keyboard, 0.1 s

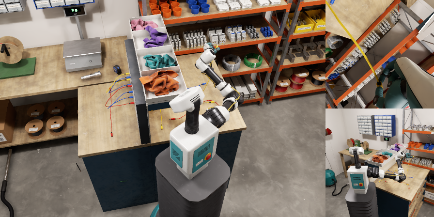R 324 1263 1708, 75 12 66, -64 41 65, 2, tips 17 35 106, 19 58 109, 6 45 63, -10 43 56, -22 42 51. Base. Camera 1691, -2 73 68, 100 3 0

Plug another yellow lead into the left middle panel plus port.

> r14 s3 q1 l2 x2
